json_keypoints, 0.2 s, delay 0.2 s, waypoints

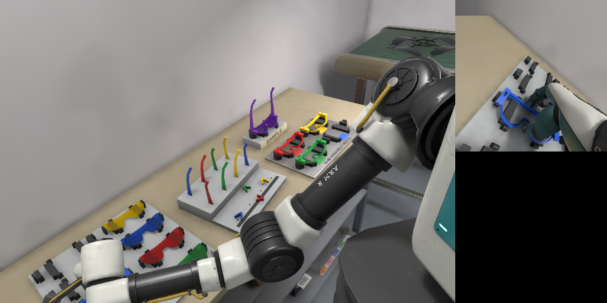R 611 -321 24, 0 0 -100, 60 -80 0, 30, tips 15 22 125, 24 68 125, 6 68 126, -10 40 66, -21 39 59. Base. Camera 346 174 697, -12 -82 -56, -98 20 -9
{"arm": {"points": [610.7, -320.7, 144.4, 595.8, -300.7, 24.4, 625.9, -341.1, 24.5], "thumb": [15.0, 22.3, 124.6], "index": [23.5, 67.7, 125.4], "middle": [6.2, 67.8, 125.5], "ring": [-9.8, 40.1, 65.6], "little": [-21.5, 39.0, 59.0]}, "base": [0.0, 0.0, 0.000]}

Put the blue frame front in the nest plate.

{"arm": {"points": [611.1, -320.5, 153.6, 601.5, -307.2, 33.6, 621.5, -334.4, 33.7], "thumb": [16.1, 37.7, 120.7], "index": [22.4, 58.8, 123.4], "middle": [6.3, 59.8, 123.3], "ring": [-9.8, 40.0, 61.3], "little": [-19.9, 39.0, 54.2]}, "base": [-0.1, -0.1, 0.000]}
